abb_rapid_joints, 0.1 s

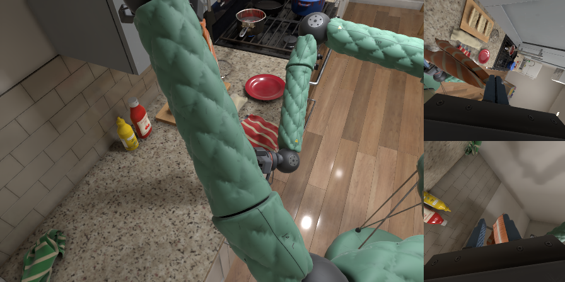R joints 97 19 -123 114 -36 -79 -24, 771 145 628, 82 48 31, -57 68 46, 38. L joints 105 35 -63 76 122 -85 60, 853 119 1079, 9 -76 -65, 8 -64 76, 2. Torso joints 715. Base. Camera 594 642 1366, 28 -58 -76, -94 -34 -8
T_ROB_R: MoveAbsJ [96.8,18.7,-122.8,114.0,-35.8,-79.4,-23.8], vmax, fine, tool0;
T_ROB_R: g_MoveTo 38.1;
T_ROB_L: MoveAbsJ [104.7,35.5,-63.0,76.3,122.2,-84.6,60.4], vmax, fine, tool0;
T_ROB_L: g_MoveTo 1.7;
Set_torso [715.1];
Set_base [0.0,0.0,0.0];

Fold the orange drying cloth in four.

T_ROB_R: MoveAbsJ [96.8,18.6,-122.8,113.9,-35.8,-79.3,-23.8], vmax, fine, tool0;
T_ROB_R: g_MoveTo 31.1;
T_ROB_L: MoveAbsJ [104.7,35.5,-62.9,76.3,122.2,-84.5,60.3], vmax, fine, tool0;
T_ROB_L: g_MoveTo 0.5;
